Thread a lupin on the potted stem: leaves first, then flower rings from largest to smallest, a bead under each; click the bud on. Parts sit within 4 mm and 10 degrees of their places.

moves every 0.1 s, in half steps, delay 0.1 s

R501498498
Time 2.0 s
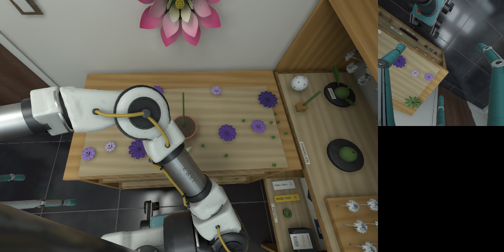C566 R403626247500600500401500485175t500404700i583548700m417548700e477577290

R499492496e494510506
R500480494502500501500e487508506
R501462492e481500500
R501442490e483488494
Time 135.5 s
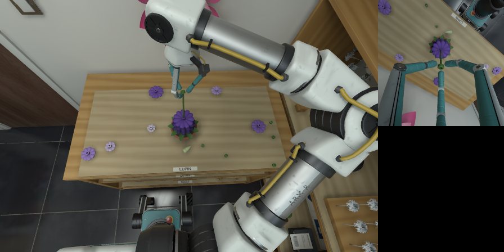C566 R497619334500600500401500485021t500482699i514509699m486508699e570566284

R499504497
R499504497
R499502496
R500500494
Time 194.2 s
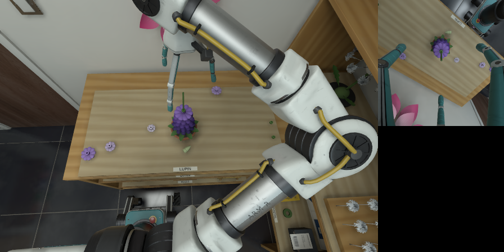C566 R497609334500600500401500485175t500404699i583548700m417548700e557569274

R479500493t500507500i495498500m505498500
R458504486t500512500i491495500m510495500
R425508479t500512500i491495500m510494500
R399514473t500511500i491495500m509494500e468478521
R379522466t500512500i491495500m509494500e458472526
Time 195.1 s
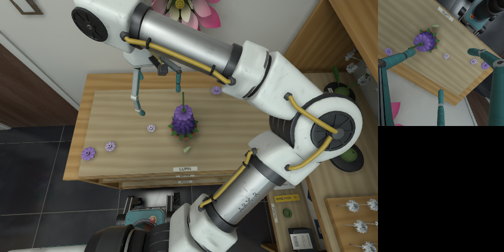C566 R469615327501600500401501485129t500431700i562536700m438535700e544561282

R365552461t500511500i491495500m510495500e427480543
R367560462t500512500i491495500m510494500e423486546
R369566462t500512500i491494500m510494500e421492547
R373574464t500512500i491494500m510494500e416498548
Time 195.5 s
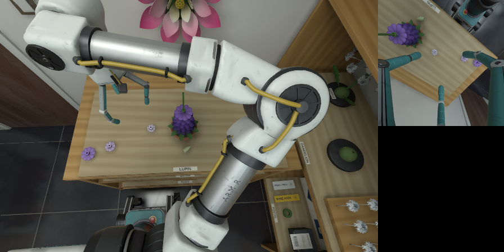C566 R448624321501600500401501485101t500446700i551530700m451529700e530557289

R377580465t500512494i491494500m510494500e413502547
R381586466t500512483i490494499m510494492e413508547
R385590466t500512473i490494491m510494482e408514547
R391594468t500512475i489494481m510494472e407520545
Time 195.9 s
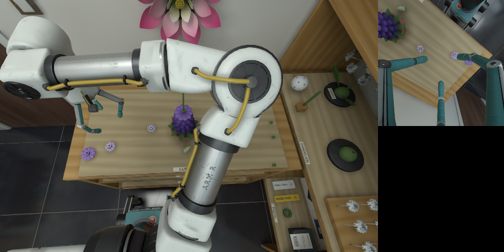C566 R428637315501600500401501485069t500463688i539522699m465520695e514558297

R394600469t500511485i490494471m509494476e405526544
R400606471t500511494i491495476m509495485e404532542
R403610474t500507499i492495487m509495495e403538539
R408616473t500504500i492495496m505497499e405546538
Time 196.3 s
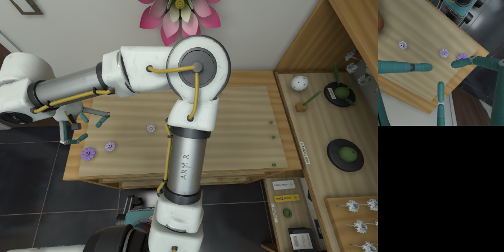C566 R412654311501600500401501485038t500477668i525514669m477513668e498562303

R412618475i495497500m504498500e406554536
R417622476t500501500i499500500m501500500e405558531
R424624476t500504498i498499498m504498498e409560526
R429622478t500501500i498499500m501499500e411560521
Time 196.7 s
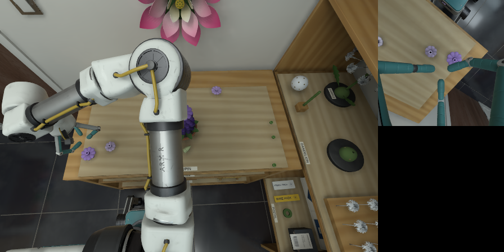C566 R398673307501600499401501485029t500480668i519511668m482511667e481570308

R439614482t500499500i498499500e420562518
R451594483t500498501
R464572488
R477544492
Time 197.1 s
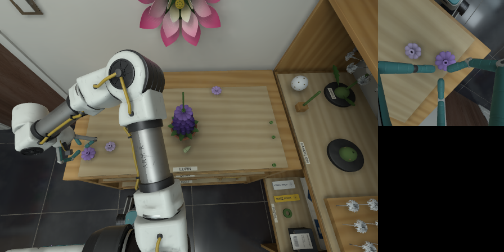C566 R388691304500600499401500485026t500480667i517510667m483510667e469579310

hold
hold
hold
hold
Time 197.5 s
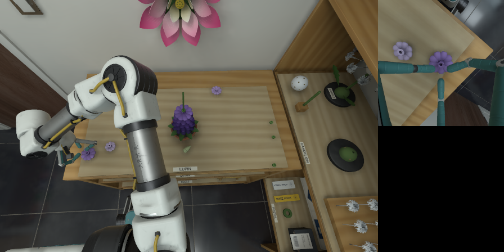C566 R386696303500600500401500485026t500480668i517510667m483510667e468581311

R501510498
R501524498
R501542498
R499554497
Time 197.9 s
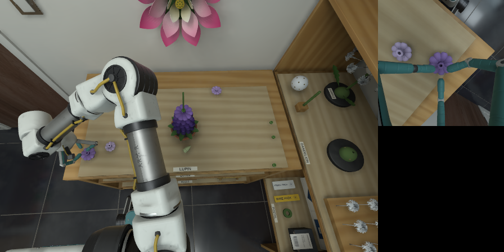C566 R386699303500600500401500485026t500480668i517510667m483510667e467583311

R499554497
R499546497e488524504
hold
R499512497
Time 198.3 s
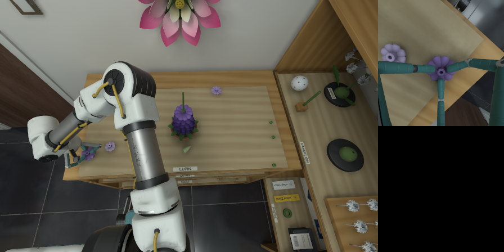C566 R386706303500600500401500485026t500480668i517510667m483510667e466587312

R499504497
hold
Rt500499501
hold
Rt500504501i496498500m504498500
hold
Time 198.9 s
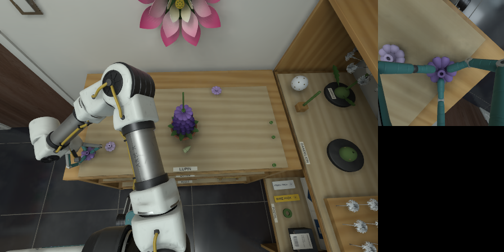C566 R387707303500600500401500485025t500482666i517510667m484509667e465587312

Ri496498500m504498500
Rt500503501i496498500m504498500
Rt500503501i496498500m504498500
Rt500503501i500500501m504498500
Rt500499501i499499500m501499500
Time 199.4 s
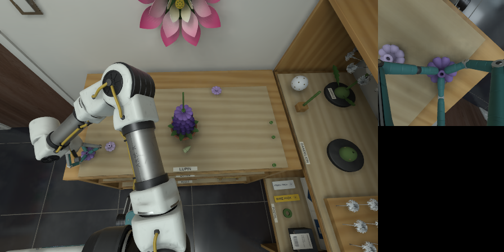C566 R387707303500600500401500485013t500488667i512507668m489507668e465587312

Rt500500499i497498498m502498498
R498494499
R498478499
R504452499t500501500i498499499m502500499
R515424501
R534402507
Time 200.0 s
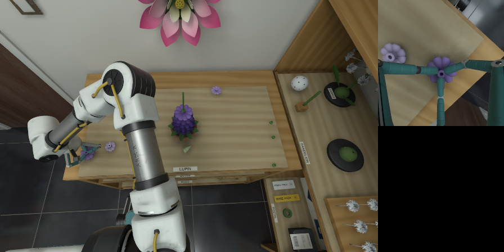C566 R387703304500600500401500485013t500487666i512507667m489506667e467584312

R556386515e580434489
R574380519e598430484
R588378521e608432479
R594382521e612438474
